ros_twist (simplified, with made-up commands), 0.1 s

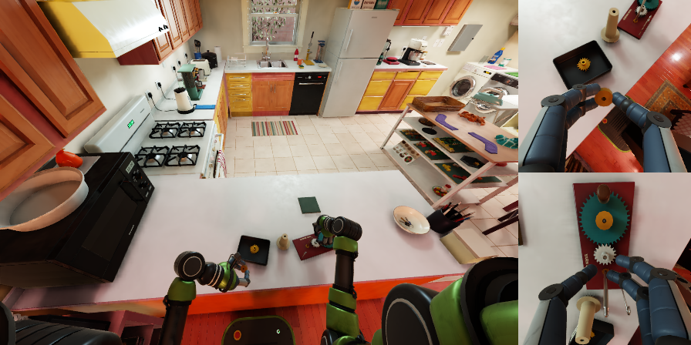R 458 -305 1002, 0 0 -100, -96 -30 0, 19, tips 0 -19 146, 12 24 147, -12 9 147. L 322 50 1079, 36 -45 -82, -76 -65 2, 15, tips 0 18 145, 12 -14 145, -12 -15 145. Base. Camera 128 9 1808, 69 -5 -72, -6 -100 1

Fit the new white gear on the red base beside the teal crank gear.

right_twist: {linear: {x: -0.007, y: 0.032, z: 0.149}, angular: {x: -0.11, y: -0.10, z: 0.29}}
right_gripper: {position: 0.051}
right_thumb: {thumb_x: 0.000, thumb_y: -0.074, thumb_z: -0.002}
right_index: {index_x: 0.000, index_y: 0.077, index_z: 0.003}
right_middle: {middle_x: 0.000, middle_y: 0.080, middle_z: -0.002}
left_twist: {linear: {x: 0.000, y: 0.000, z: 0.000}, angular: {x: 0.00, y: 0.00, z: 0.00}}
left_gripper: {position: 0.000}
left_thumb: {thumb_x: 0.000, thumb_y: 0.000, thumb_z: 0.000}
left_index: {index_x: 0.000, index_y: 0.000, index_z: 0.000}
left_middle: {middle_x: 0.000, middle_y: 0.000, middle_z: 0.000}
cmd_vel: {linear: {x: 0.000, y: 0.000}, angular: {z: 0.00}}
